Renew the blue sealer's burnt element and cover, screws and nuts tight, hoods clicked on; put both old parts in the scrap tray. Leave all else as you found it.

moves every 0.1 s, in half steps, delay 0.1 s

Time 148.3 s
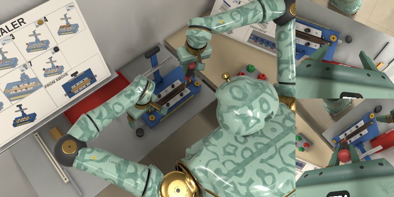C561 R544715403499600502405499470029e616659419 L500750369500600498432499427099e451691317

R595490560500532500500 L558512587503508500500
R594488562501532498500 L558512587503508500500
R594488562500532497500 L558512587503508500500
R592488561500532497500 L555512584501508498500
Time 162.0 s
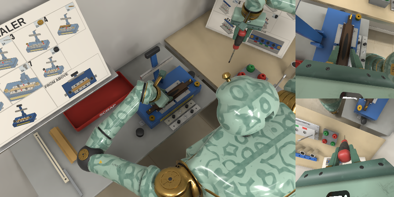C561 R594710436500600500404500530029e661674418 L525758397547579540565500424035e456733321

hold
L512514505
L521528512500502500500
L521528512
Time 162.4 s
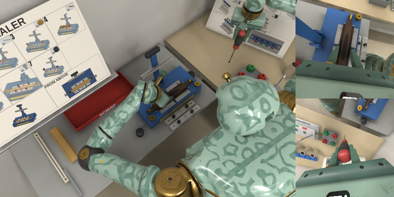C561 R594710436500600500404500530029e661674418 L527760398547579539565499424035e456733322

L512520507
L506510502
L502502501
hold
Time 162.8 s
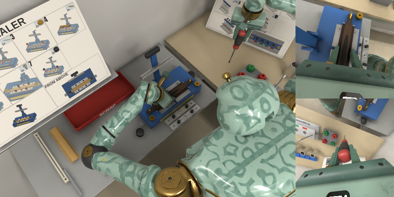C561 R594710436500600500404500530029e661674418 L529763400547579539564499424035e458736324

hold
L501500498500500500464
hold
hold
hold
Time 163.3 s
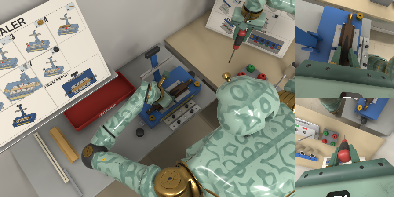C561 R594710436500600500404500530029e661674418 L529763400547579539565500424024e458736324

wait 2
L498484499503502500500
L496468499509504502500
L489462501522512505500
L479464501534520510500
L460470495539520506500
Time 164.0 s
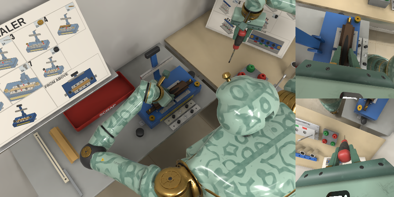C561 R594710436500600500404500530029e661674418 L528759400547577543561506421024e457734323

L441476490536516501500
L422486485529512493500
L406494482522506489500
L396502484514502486500
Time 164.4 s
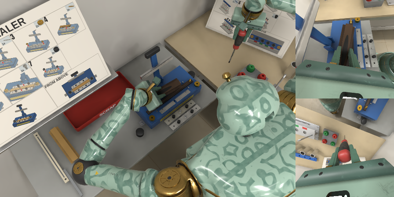C561 R594710436500600500404500530029e661674418 L516754399553565555551527419024e452735308

L394508490509502486500
L395514499500500487500
L394518506493498489500
L396520513487498494500
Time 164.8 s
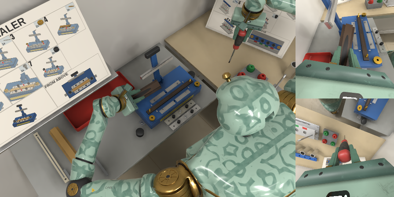C561 R594710436500600500404500530029e661674418 L494755397559556558553527420024e450735294

L398522520482496500500
L410524521479496503500
L424524520479496506500
L450518513485496506500
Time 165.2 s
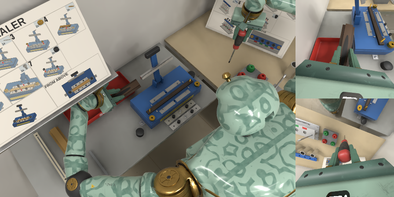C561 R594710436500600501404500530029e661674418 L473760400559561553556516419024e450732300

L472510506491496505500
L490504502
hold
L500500500
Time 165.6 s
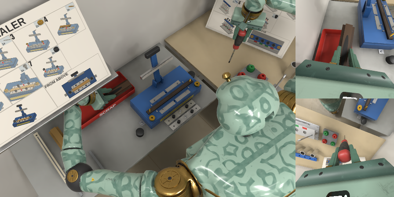C561 R594710436500600500404500530029e661674418 L466763402557566549557512419024e450730304

hold
L498500499
L482506500493498502500
L459516503487494503500
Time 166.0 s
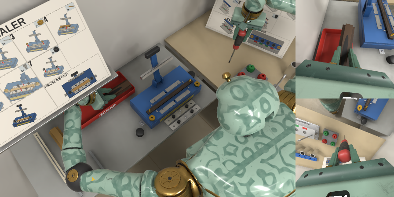C561 R594710436500600500404500530029e661674418 L465763402556567549557512419024e450730304

L437522507482490506500
L427530507478490508500
L434526505481490508500
L452524502485492506500
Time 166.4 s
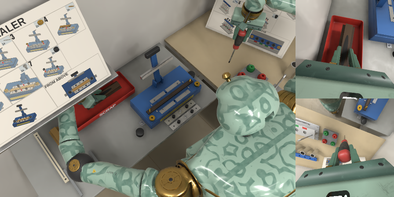C561 R594710436500600500404500530029e661674418 L452768403551575543562503421024e450727311

L472526500491494505500
L487530500493496505500
L496528499
L500520500
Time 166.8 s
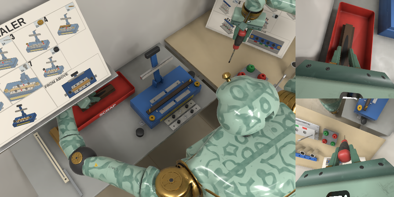C561 R594710436500600500404500530029e661674418 L446774403547579539565499424024e452726317

L501510498500500500500
L501502498500500500510
L501500498500500500507
L500500500
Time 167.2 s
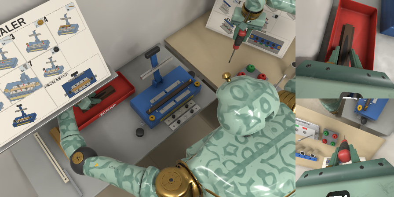C561 R594710436500600500404500530029e661674418 L446776403547579539565500424034e452727317

hold
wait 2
L498486493501500498500
L497474487503498497500
L510466485506498492500
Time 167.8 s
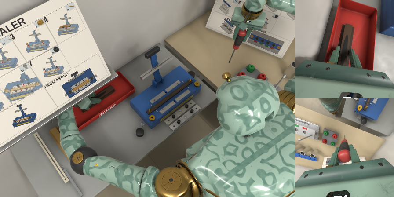C561 R594710436500600500404500530029e661674418 L446776403547579540565499424031e452727317

L534464484509498489500
L562462484511496486500
L586462483514496486500
L601466485513498487500
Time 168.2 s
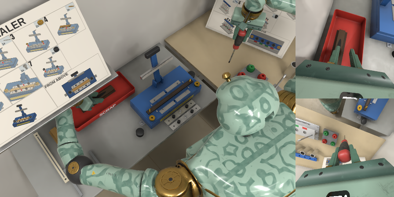C561 R594710436500600500404500530029e661674418 L453768400551573545566499425031e449728308

L608470485512498489500
L610474487510498490500
L611476488508498494500
L611478488505498497500
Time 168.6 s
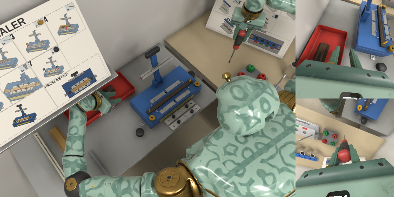C561 R594710436500600500404500530029e661674418 L474762397555565552568501427031e449732297

L610482489503498500500
L610484492499500504500
L609486497494502511500
L608490501487504513500
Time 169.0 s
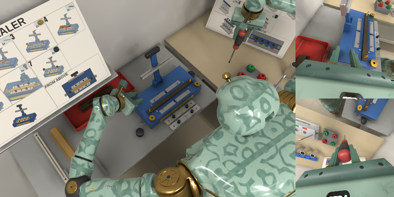C561 R594710436500600500404500530029e661674418 L497758395554564554569502428031e450733297

L606496504483506514500
L593500507481506513500
L575502510483504512500
L548502508488504508500
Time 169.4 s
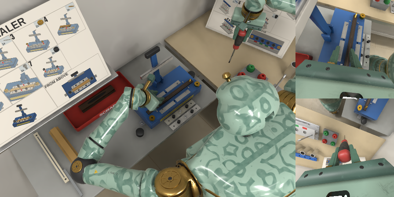C561 R594710436500600500404500530029e661674418 L519758396549575545566501425031e452731313

L523502503
L508500499
hold
hold
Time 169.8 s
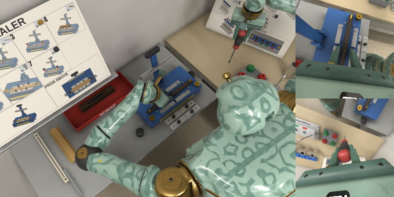C561 R594710436500600500404500530029e661674418 L525758397547579540565500424031e455730321

hold
L511514506497500500500
L518528512
L518528512
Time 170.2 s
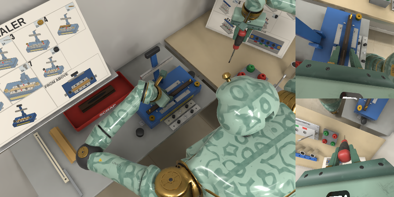C561 R594710436500600500404500530029e661674418 L527760398547579539565499424031e455730322

L512518507
L506508502
hold
L502500501
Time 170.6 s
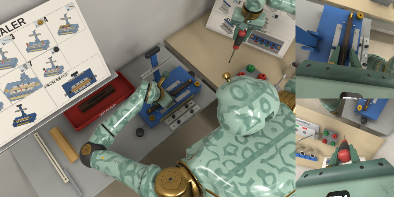C561 R594710436500600500404500530029e661674418 L529764400547579539565499424031e457733324

L500500500500500500469
hold
hold
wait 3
L501482498
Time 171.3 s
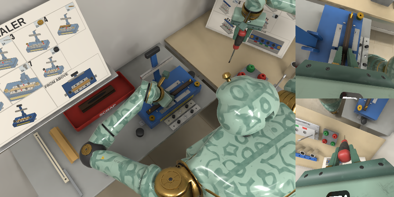C561 R594710436500600500404500530029e661674418 L529764400547579539565499424017e457733325

L501464498502502501500
L497456497504502501500
L491458495507504504500
L476464491513506506500
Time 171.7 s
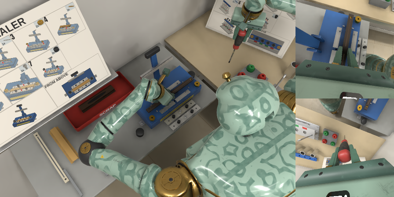C561 R594710436500600500404500530029e661674418 L529758400547579539565500424017e457730325

L457474486519508505500
L437488479523508503500
L419496475527510502500
L407506475528510500500
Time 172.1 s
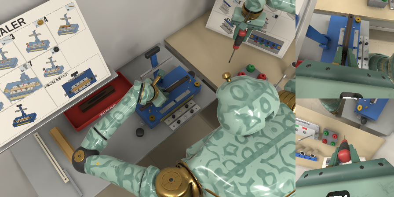C561 R594710436500600500404500530029e661674418 L520753397546575547561512421017e452728316

L400510477528510500500
L397512483528508500500
L397512490527508502500
L395512499525506505500
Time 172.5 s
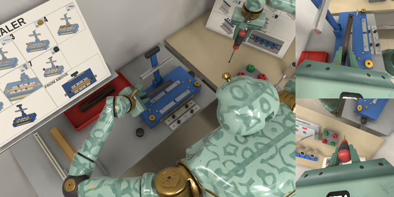C561 R594710436500600500404500530029e661674418 L500754393550564558555528421017e448730294

L395512504519504505500
L404514509506500502500
L413518511491498498500
L430520512475494495500
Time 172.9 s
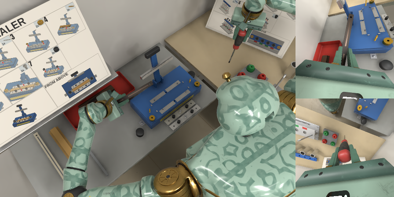C561 R594710436500600500404500530029e661674418 L479757393551558564552539424017e448730286

L450520510468492492500
L469514506474492494500
L485508503484494497500
hold
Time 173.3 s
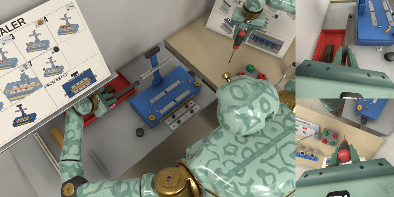C561 R594710436500600500404500530029e661674418 L467761396551566555557522421017e448728294

L500500500
hold
hold
L483504502494498501500
L463512504487494500500
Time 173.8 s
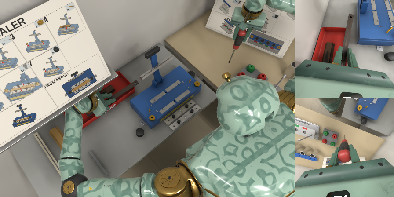C561 R594710436500600500404500530029e661674418 L466762396550567554558520421017e448728295

L451522503481492498500
L450532500476492498500
L461534497474492500500
L475534492479492501500
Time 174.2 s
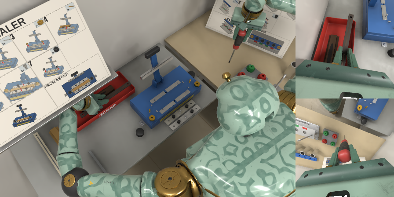C561 R594710436500600500404500530029e661674418 L457767396549573547562509422017e448727301

L488534493486496501500
L494534495492498501500
L498526499
L501518498
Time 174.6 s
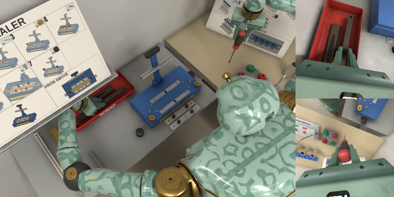C561 R594710436500600500404500530029e661674418 L453774395547578540564500424017e449727304

L501508498499500502500
L501502498500500500510
L500502500500500500507
hold
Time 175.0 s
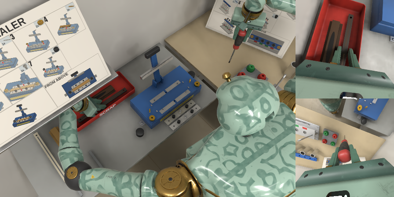C561 R594710436500600500404500530029e661674418 L454776395547579540565500424027e449728305

L501500498
hold
hold
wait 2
L489486491500498497500
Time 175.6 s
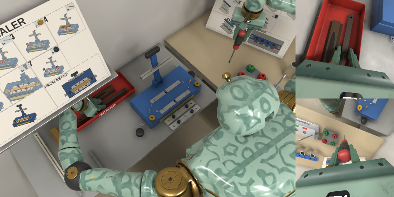C561 R594710436500600500404500530029e661674418 L453777395547579540565500424024e449728305

L477470481500494497500
L463458467502486494500
L454458452503478490507
L447466435503474487500
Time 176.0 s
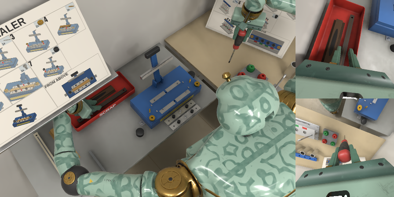C561 R594710436500600500404500530029e661674418 L448771390547577543570498429024e448726301

L443474424503472487500
L443484419502468491500
L444494414500462497500
L443502412495456503500
